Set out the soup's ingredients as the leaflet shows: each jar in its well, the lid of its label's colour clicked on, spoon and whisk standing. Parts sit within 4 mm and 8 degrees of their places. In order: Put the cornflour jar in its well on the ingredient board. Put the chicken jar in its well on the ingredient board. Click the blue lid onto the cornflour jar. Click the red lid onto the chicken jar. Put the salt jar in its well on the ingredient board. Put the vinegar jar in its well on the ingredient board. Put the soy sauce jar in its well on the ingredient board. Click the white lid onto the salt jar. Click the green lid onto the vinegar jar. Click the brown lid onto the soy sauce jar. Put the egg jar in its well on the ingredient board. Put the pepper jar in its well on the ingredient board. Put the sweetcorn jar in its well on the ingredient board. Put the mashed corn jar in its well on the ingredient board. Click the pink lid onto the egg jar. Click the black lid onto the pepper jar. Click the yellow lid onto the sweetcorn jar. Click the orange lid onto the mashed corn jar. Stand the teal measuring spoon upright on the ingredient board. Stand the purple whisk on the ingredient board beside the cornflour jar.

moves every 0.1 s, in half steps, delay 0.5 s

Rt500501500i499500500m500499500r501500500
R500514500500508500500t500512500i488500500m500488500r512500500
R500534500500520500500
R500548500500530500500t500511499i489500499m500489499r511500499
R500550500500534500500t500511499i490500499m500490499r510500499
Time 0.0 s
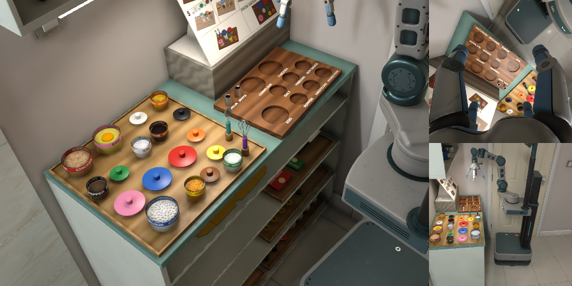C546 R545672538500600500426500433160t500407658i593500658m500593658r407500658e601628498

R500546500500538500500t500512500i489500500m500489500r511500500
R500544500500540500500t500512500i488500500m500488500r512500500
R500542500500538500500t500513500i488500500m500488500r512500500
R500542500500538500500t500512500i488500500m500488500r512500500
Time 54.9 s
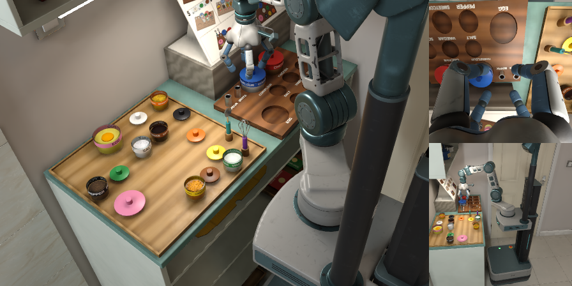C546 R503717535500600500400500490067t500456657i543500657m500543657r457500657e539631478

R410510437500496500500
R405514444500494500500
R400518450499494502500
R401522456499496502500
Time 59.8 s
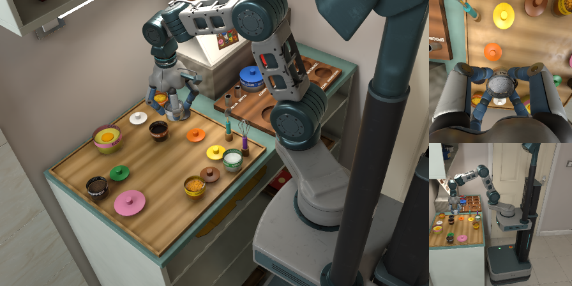C546 R450724502499600499403499477049t500466656i534500656m500534657r466500656e510633470

R601500555
R599498557500498500500
R599498557500498500500
R601500558
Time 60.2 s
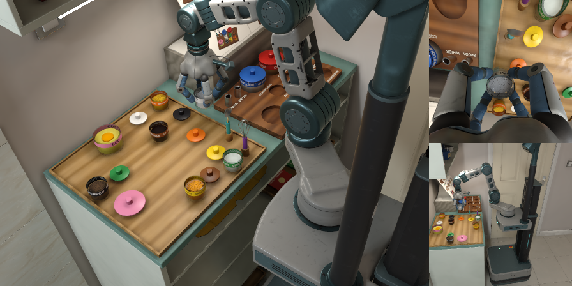C546 R474724515499600499403499474049t500466656i534500656m500534657r466500656e524631473

R601500555501498498500
R601498555
R596502555500498500500
R591512551500498500500
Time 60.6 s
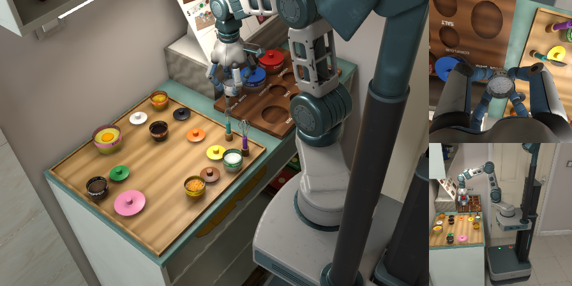C546 R495724527499600499404499472049t500466656i534500656m500534657r466500656e535630475

R571530542
R547554527
R522564514e508516530
R508558503501500498500e504516525
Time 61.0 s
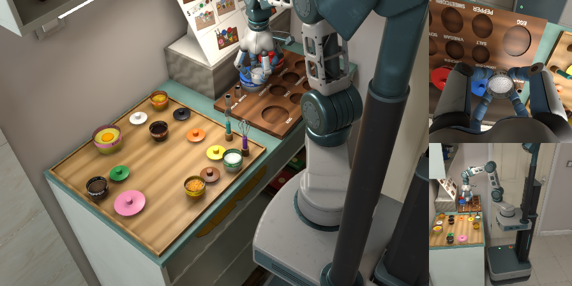C546 R514724538500600500404500471049t500466656i534500656m500534657r466500656e543631478

R501538498e498510516
R498516499
hold
hold
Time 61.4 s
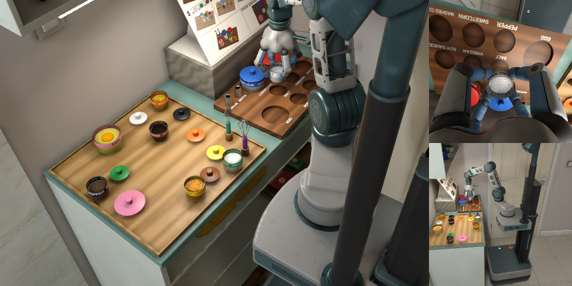C546 R529730547499600499405499470049t500466656i534500656m500534657r466500656e548634485

R498506499
R497514498
R498518499
R500518500
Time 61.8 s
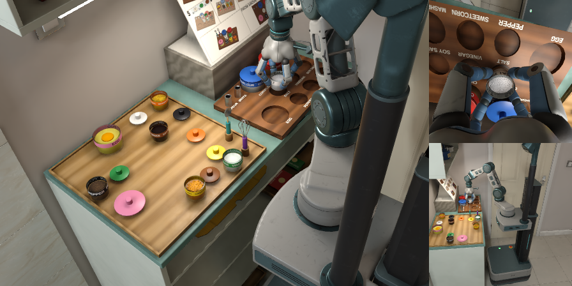C546 R530739547500600499405500470049t500466656i534500656m500534657r466500656e548636489

R500520500
R500520500
R501512498
hold
hold
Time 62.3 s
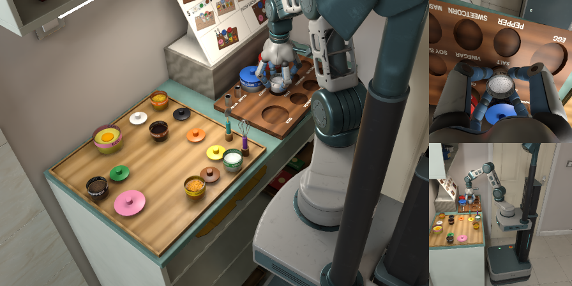C546 R530741547500600499405500470049t500466656i534500656m500534657r466500656e548636490

R500502500t500518492i470499485m500469485r530499485
Rt500506498i489500496m500489496r511500496
R500500500t500499500i501500500m500501500r499500500
R500494500t500497500i503500500m500503500r497500500
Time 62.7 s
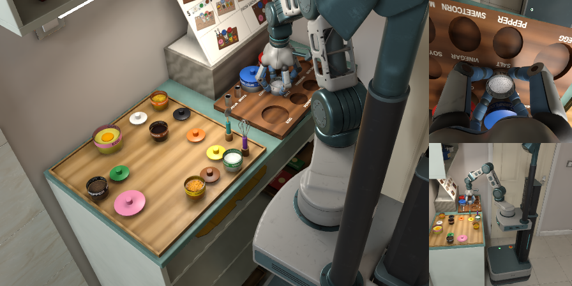C546 R530745547500600500405500470049t500466656i534500656m500534657r466500656e547637492

R500472500t500495500i505500500m500505500r495500500
R498444499t500493500i506500500m500507500r493500500
R498416496t500495501
R496398492i504500501r496500501
R486396472t500499501
R475404450499502502500
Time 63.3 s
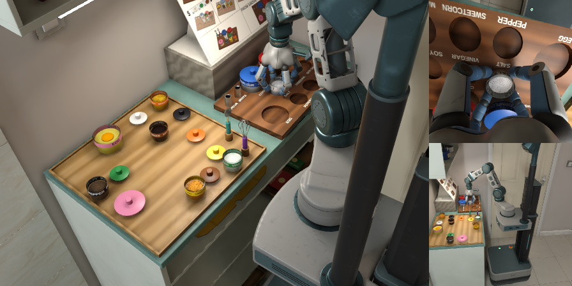C546 R530744547500600499405500470055t500463656i537500657m500537657r463500657e547637492

R464424427499504502500
R457444412499506502500
R450462402499506502500
R448474398499506502500
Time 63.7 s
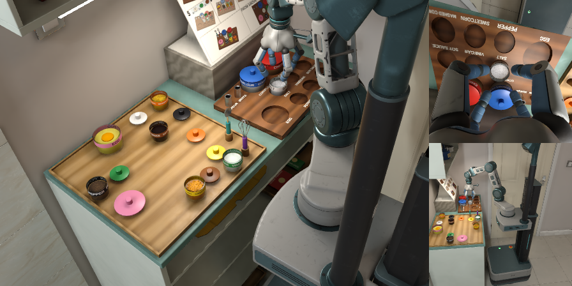C546 R529726546500600500405500470067t500457657i543500657m500543657r457500657e549633484

R449482396499508502500
R447486395500508503500e529506442
R447488395500508503500
R449490394498508503500
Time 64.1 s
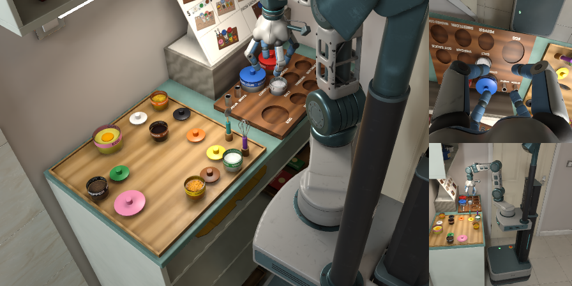C546 R521711530499600501404499473067t500457657i544500657m500543657r456500657e551628468

R446492394498508503500
R446496394498508503500
R447502395499506502500
R451512398499506502500
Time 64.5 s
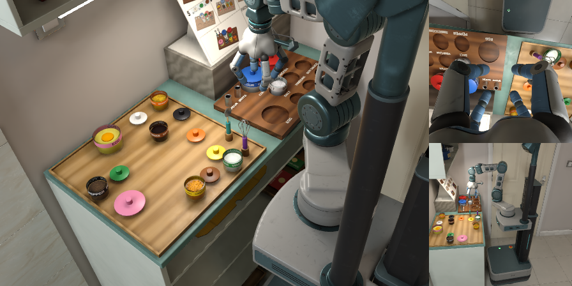C546 R512707512498600503402498478067t500457657i544500657m500543657r456500657e556628453

R456538411499504502500
R466564431499502502500e493498540
R478588455497502500500e479478546
R489600475e460462545
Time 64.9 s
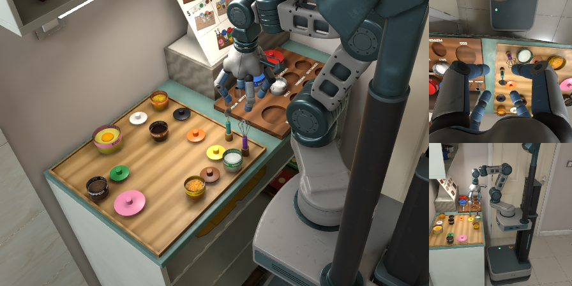C546 R501706490496600504401496484067t500457657i544500657m500543657r457500657e563632447

R495590486e454464533
R499568492499500502500m500500501e460476518
R501538496
hold
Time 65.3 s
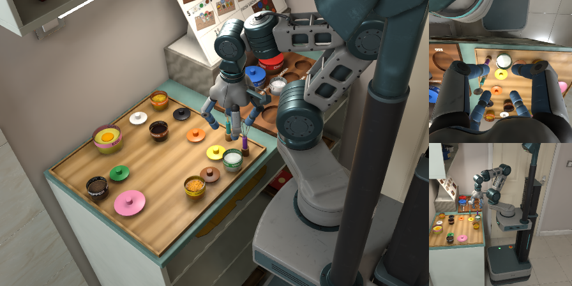C546 R491715471495600505401496488067t500457657i544500657m500543657r457500657e565636452

hold
hold
R500512500
R502524501
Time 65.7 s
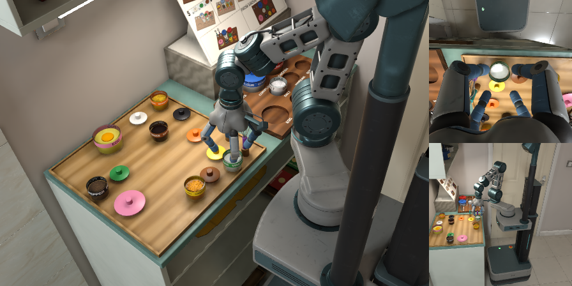C546 R490732468495600504401496489067t500457657i544500657m500544657r456500657e555629460

R502532501
R500534500
R500534500
R500530500
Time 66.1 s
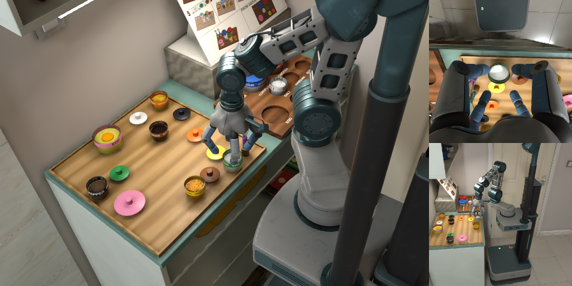C546 R490732468495600504401495489067t500457657i544500657m500544658r456500657e555629460

R501524498
R502518501
R502510501
R500504500
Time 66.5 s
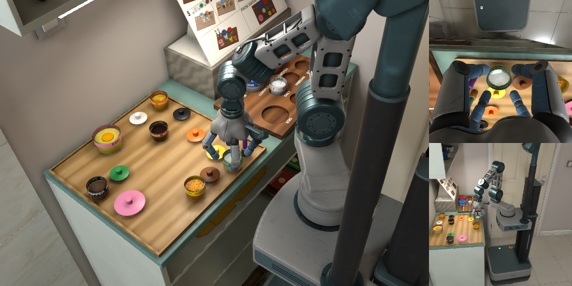C546 R490738468495600504401495488067t500457657i544500657m500544658r456500657e550628460

hold
hold
Rt500505500i494500500m500493500r506500500
Rt500502500i496500499m500495499r504500499
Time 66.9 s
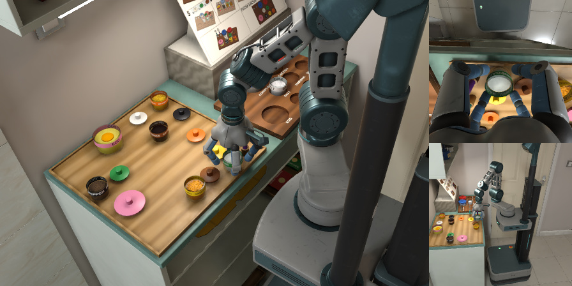C546 R491744468495600504401495489067t500457657i544500657m500544658r456500657e545628461

Rt500511497i482500495m500481494r518500495
Rt500504500i495500500m500494500r505500500
Rt500503501i498500501r497500501
Rt500507498i489500497m500489497r512500497
Rt500519492i472500487m500472487r529500487
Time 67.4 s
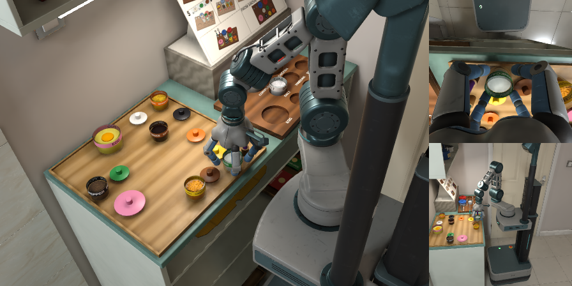C546 R491744468495600504401495488065t500458657i543500657m500542658r458500658e544628461

Rt500527487i461500478m500460477r541500478
R500496500r538500479
R500478500
R499454502
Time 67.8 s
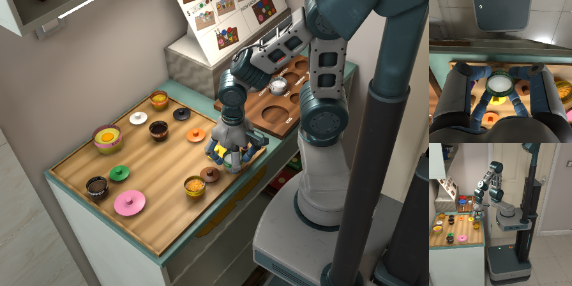C546 R491744468495600504401495488053t500463657i536500657m500535657r463500657e545628461

R498424503
R495404506
R493392513
R492390521e539500494
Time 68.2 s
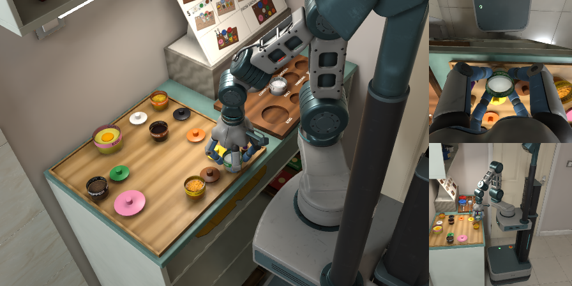C546 R491744468495600504401495489048t500465656i533500656m500533657r466500656e545628461

R488394533e515498496
R484404545
R487424562500502500500
R495444578
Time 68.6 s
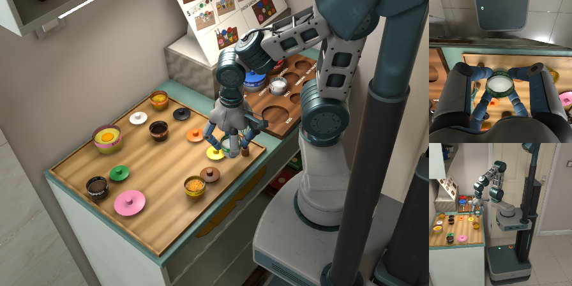C546 R490727469494600504401495488048t500465656i533500656m500533657r466500656e556628460

R519466593
R537484599500502500500
R552498599501504498500
R558508597503504500500
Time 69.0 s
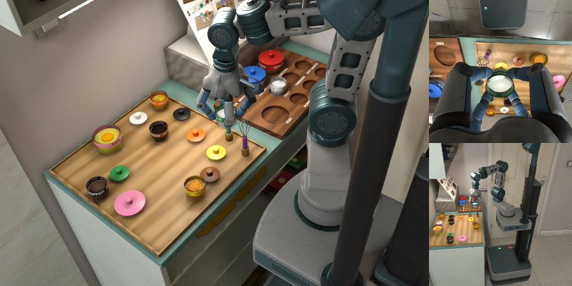C546 R488706477494600504401495488048t500465656i533500656m500533657r466500656e561628459

R564514593502504501500
R568516591502504501500
R569520589503504500500
R568520586503504500500
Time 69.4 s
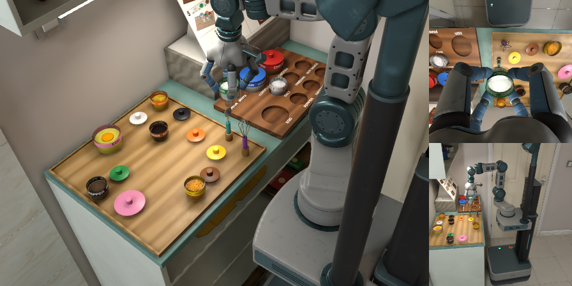C546 R491700493494600503401495489048t500465656i533500656m500533657r466500656e558628458

R568522586e503508540
R567524588503504500500
R568528586t500524489m501461477r537501480
R564532586501504498500
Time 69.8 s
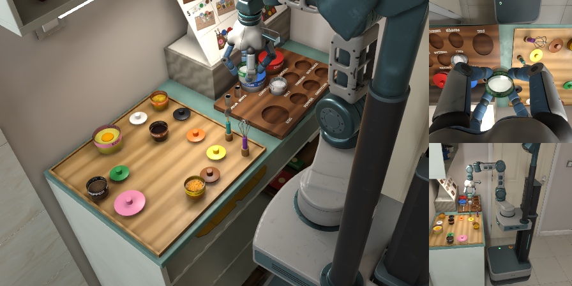C546 R504702513494600503400494492048t500465656i533500656m500533657r466500656e558628461

R563540583
R562550582
R558560577502502501500
R551570569
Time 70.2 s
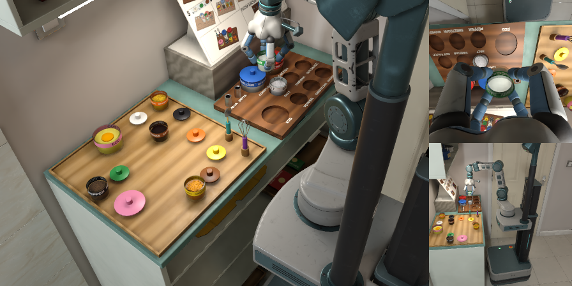C546 R520708534494600504400495495048t500465656i533500656m500533657r466500656e559629468

R540580554503502500500
R529584538
R515574521
R506554509e503522520
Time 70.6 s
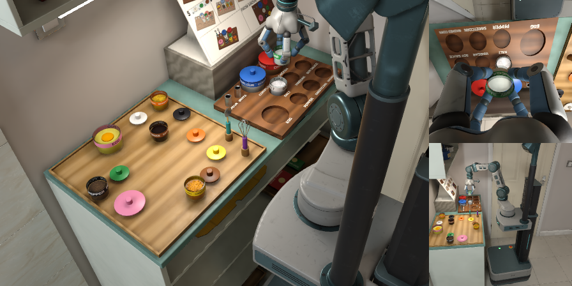C546 R534717551495600503400495496048t500465656i533500656m500533656r466500656e559634481

R500528503
hold
hold
Ri463501479m501461476r537501480
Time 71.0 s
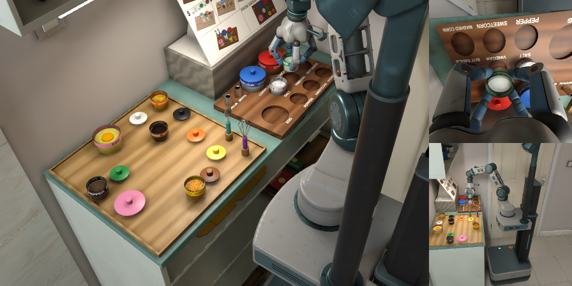C546 R541731561494600503400494497048t500465656i533500656m500533656r466500656e560640493

hold
R498504499
R497510500
R497514500
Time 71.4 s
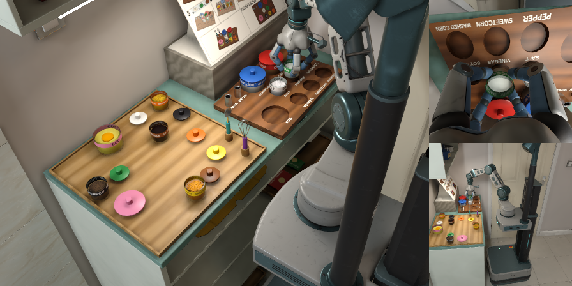C546 R542739562495600504400495497048t500465656i533500656m500533656r466500656e560644496

R497516500
R498520499i463501479m501461476r537501481
R501522498i463501479m501461476r537501481
R501518498i463501479m501461476r537501481
Ri463501479m501461476r537501481
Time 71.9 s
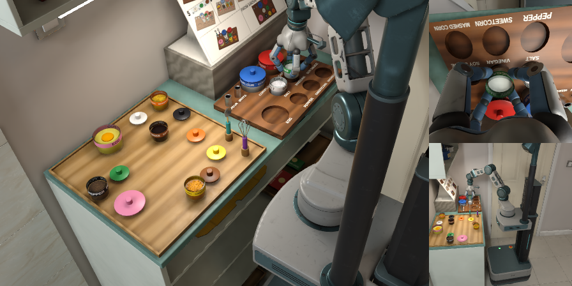C546 R542740562495600504400495497048t500465656i533500656m500533656r466500656e560644496

Ri463501479m501461476r537501481
Ri463501479m501461476r537501481
Ri463501479m501461476r537501481
R500504500t500519493i471501486m501469484r529501487
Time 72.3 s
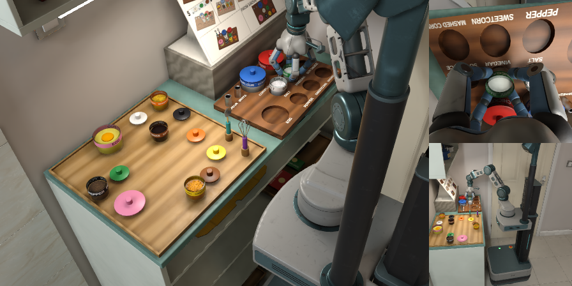C546 R542743563495600504400495497048t500465656i533500656m500533656r466500656e559645498

Rt500506498i490500496m500489496r510500497
R500502500t500499500i501500500m500501500r499500500
Rt500497500i503500500m500503500r497500500
R500496500t500495500i504500500m500505500r495500500
R500474500t500494500i507500500m500508500r494500500
R498448499t500495501i506500501m500508501r494500501
R492428494t500498501m500505501r496500501
